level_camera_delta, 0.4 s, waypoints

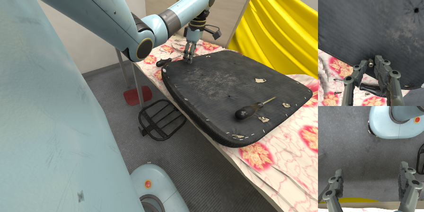R 253 361 -197, 0 100 0, -55 0 83, 104. L 158 285 539, 0 100 1, -59 0 -81, 17. Camera 1104, 0 78 62, 100 0 0

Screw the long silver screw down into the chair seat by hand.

R500500500 L500500500500392500499
